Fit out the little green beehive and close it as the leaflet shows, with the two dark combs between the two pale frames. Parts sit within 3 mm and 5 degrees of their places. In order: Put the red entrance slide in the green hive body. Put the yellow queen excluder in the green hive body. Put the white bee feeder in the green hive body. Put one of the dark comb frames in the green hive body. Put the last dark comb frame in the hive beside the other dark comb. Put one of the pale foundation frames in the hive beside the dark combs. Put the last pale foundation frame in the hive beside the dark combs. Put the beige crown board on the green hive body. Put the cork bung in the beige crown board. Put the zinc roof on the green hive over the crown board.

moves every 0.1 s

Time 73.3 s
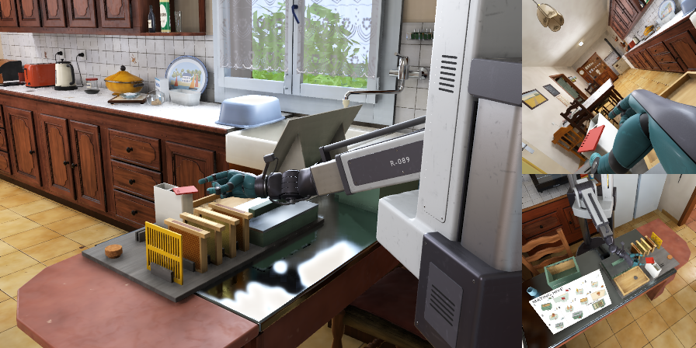C517 R464607567407511464463499593039t515508622i516588622m506536587r491531578l482532570e537597544

hold
hold
R501500501
hold
hold
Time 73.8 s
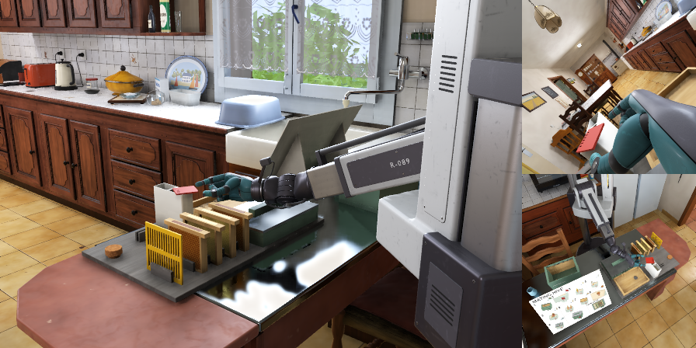C517 R462609567407510465465499594039t515508622i516588622m506536587r491531578l482532570e536598543

R495499498
R489499496
R486499496
R488499497500501500500
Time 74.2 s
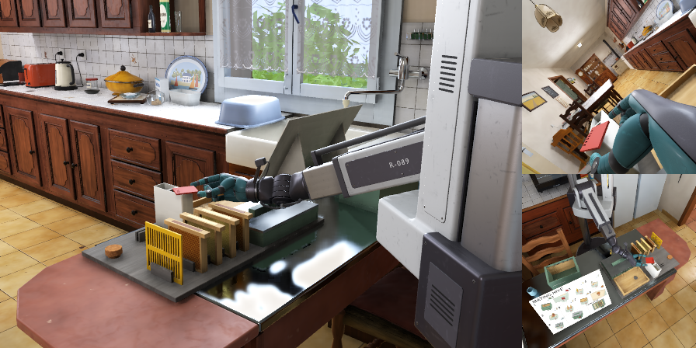C517 R458608565407510465465499594039t515508622i516588622m506536587r491531578l482532570e533598542

R493499498
hold
R501500501
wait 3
Ri500489501
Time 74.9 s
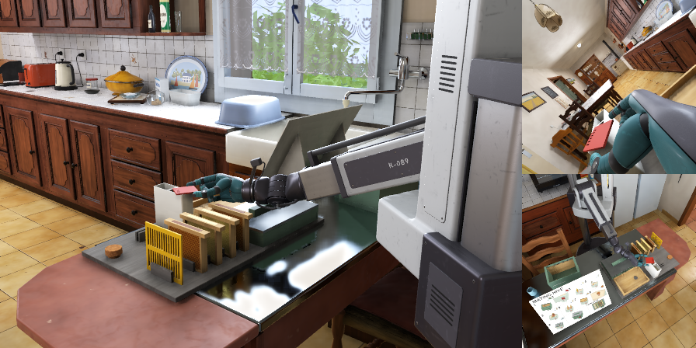C517 R456608565407510466465499594039t515508622i516588622m506536587r491531578l482532570e531598541

Rt500502500i500488501
Ri500489501
Rt500503500
Ri500495500
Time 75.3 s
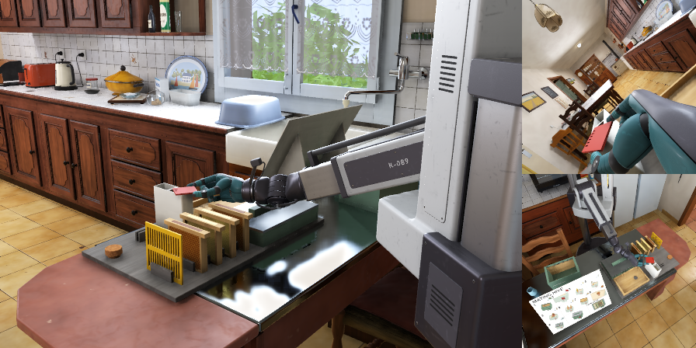C517 R456608565407510466465499594031t515510622i516576623m506536587r491531578l482532570e531598541

Rt500503500i500493500
Rt500505500i500490499
Rm500500499r500500499
Rt500509499i501487499m500499496r500499496l501499497
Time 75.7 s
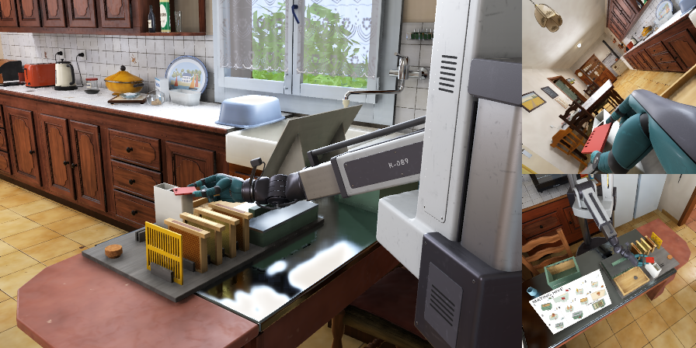C517 R456608565407510466465499594028t515511623i515572623m506536586r491531578l482532570e531598541

Rt500511498m500498496
Rm500498496r500499496l502499496
Rt500509498m500498496r500499496l502500496
Rm501498496r500499496l502500496
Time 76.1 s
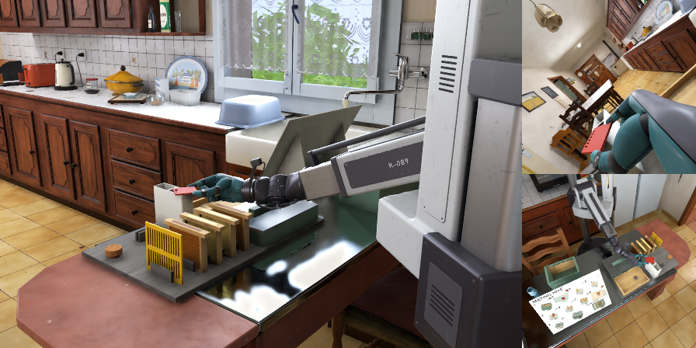C517 R456608565407510466465499594026t515512623i515572623m506534581r492530574l483531565e531598541

Ri501488498m501499496r500499496l501499496
Rm500499496r500499496l500499496
R501497501m500499496r500499496l500499496
R501493501i502486498m500499496r500499496
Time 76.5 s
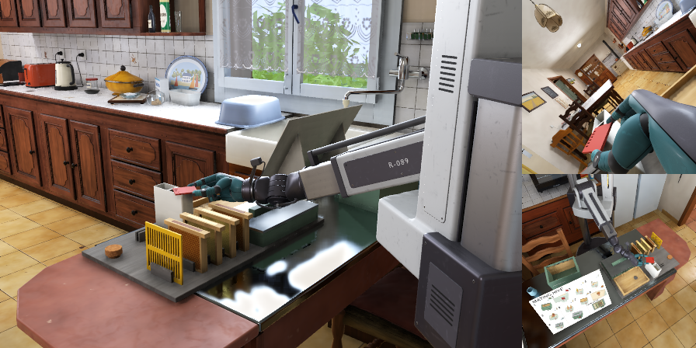C517 R457608565407510466465499594025t515513623i515573623m507533576r492529570l483530560e531597541

R501491501m500499496r500499496l501500498
R501491502m500499496r500500496l500501498
R500493502
Rt499508498m500500497r500500497
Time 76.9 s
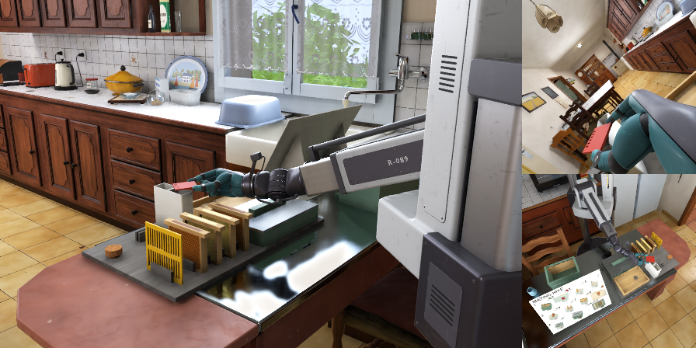C517 R456605565407510466465499594025t515513623i515573623m507532572r492528566l483531557e531595541

hold
Rm500501498r500500497
hold
R503497500502499501500
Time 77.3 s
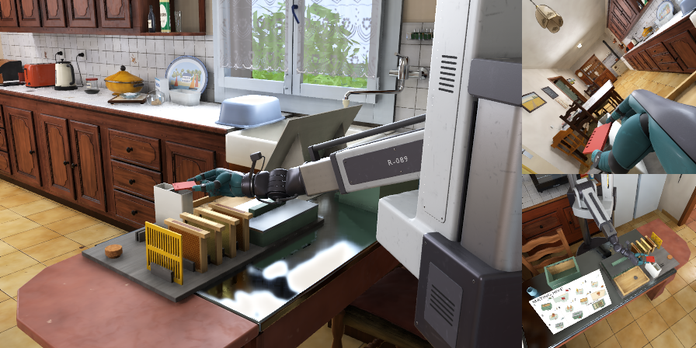C517 R456604565407510466465499594025t515513622i515573623m507532570r492528565l483531557e531595541

R505491499507498503500
R509485498514496504500
R513482497520494504500
R515482496524493503500
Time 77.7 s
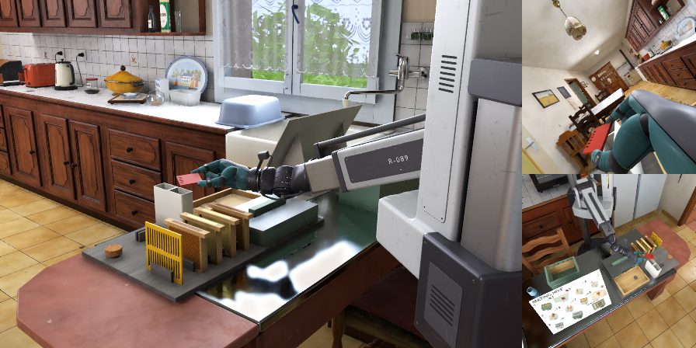C517 R461599563408515462460477589025t515513622i515573623m507533570r492528564l483531557e534593542

R516482496525493503500
R517483496526493502500
R518484497526494501500
R518486498526494501500
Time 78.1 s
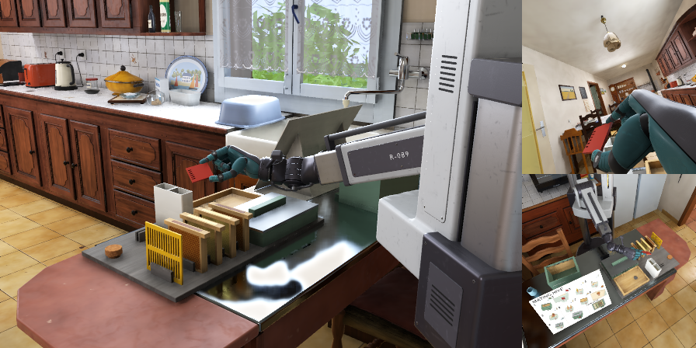C517 R467592561412528463453446570025t515513622i515573623m507533570r492528564l483531557e540589545

R519487499525494500500
R519489499525493498500
R519491501525494497500
R519493502525494497500
